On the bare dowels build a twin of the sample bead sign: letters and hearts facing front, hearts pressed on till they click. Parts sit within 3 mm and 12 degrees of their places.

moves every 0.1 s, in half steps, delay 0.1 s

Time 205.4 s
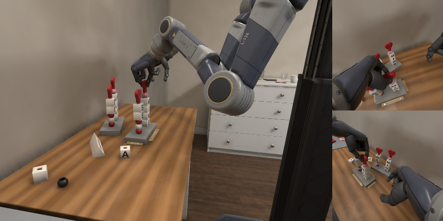C516 R492529484509591460403500476027t515518624i515576625m506543574r490540566l479539560e552519460 L479529445506593536599499485000t515463624i516443625m507455563r490457556l478458551e536521363

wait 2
L503494499
hold
L503500499
L503504499t505468484i507533482
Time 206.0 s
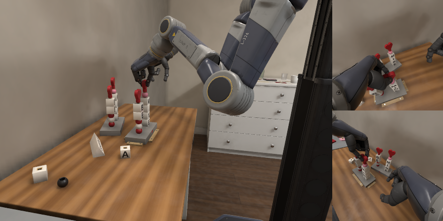C516 R492529484510591460403500476027t515518624i515576625m506543574r490540566l479539560e552518460 L479529445506593536599500485000t515463624i516443625m507455563r490457556l478458551e536521363

L503504497t501488496i502512496
L502504496t500501500i500499500
Lt500502500i500498500
Lt499502500i499497500
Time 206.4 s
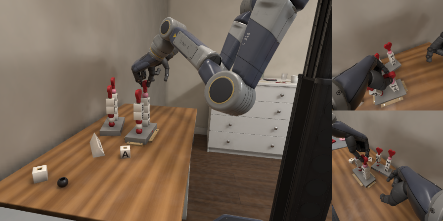C516 R492529484509591460403500477027t515518624i515576625m506543574r490540566l479539560e553518460 L479530445505593536599500485001t516465624i516443626m507455563r490457556l478458551e537521363

Lt499503500i499496500
Lt499509500i499490500m500501505r500502503l501501504
Li500492500m500501504r500501503l501501503
Lt500505500m500501508r500502506l501502506
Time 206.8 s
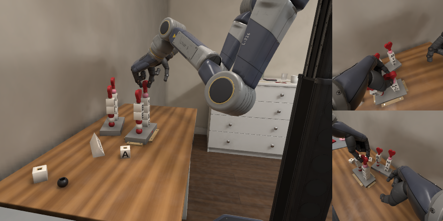C516 R492529484509591460403500476027t515518624i515576625m506543574r490540566l479539560e552518460 L479530445506593536599500485009t515470624i515437626m507456564r490458557l478459552e537521363

Lr500501505l500500503
Lm500499504r500500504l500500503
Lm500500502r500500502l500500502
Lm499500502r500500502
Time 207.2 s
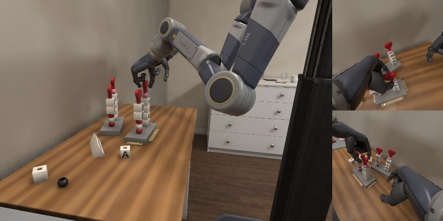C516 R492529484509591460403500476027t515518624i515576625m506543574r490540566l479539560e552518460 L479530445506593536599500485016t515475624i515432626m507456572r490459564l478460557e537521363

Lm499500502
Lr500500502l501500501
hold
Lm500500501
L501496498l500501501
L502486494e487494495
L502474490
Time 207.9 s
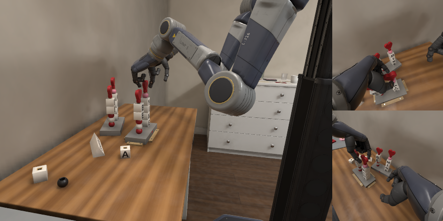C516 R492529484509591460403500476027t515518624i515576625m506543574r490540566l479539560e552518460 L479529445506593536599500485016t515475624i516431626m506457574r490459566l479461560e536521363

L508458481
L519442475t500503500i499497500
L534436469t500512500i499488500
L548438468t500515500i499485500
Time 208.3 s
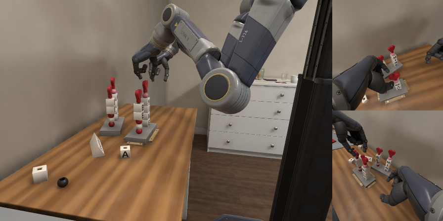C516 R492529484509591460403500476027t515518624i515576625m506543574r490540566l479539560e552518460 L481519440505593536599500485018t515477624i515430626m506457574r490459566l479461560e533520362

L556444469i500489499
L554452472
L542466481
L527480487i500499500
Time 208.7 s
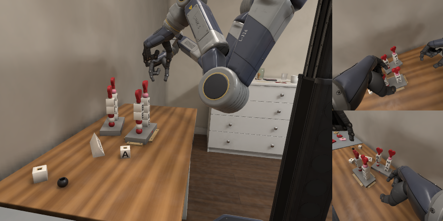C516 R492529484509591460403500476027t515518624i515576625m506543574r490540566l479539560e552518460 L492508434505593536599500485038t515490624i515416625m506457574r490459566l479461560e532519362

L514490493
hold
L503498499
hold
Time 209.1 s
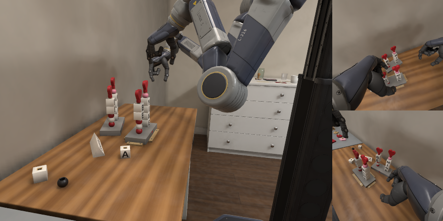C516 R492529484509591460403500476027t515518624i515576625m506543574r490540566l479539560e552518460 L495506433506593536599500485039t515491624i515416625m506457574r490459566l479461560e532519362

hold
hold
hold
hold
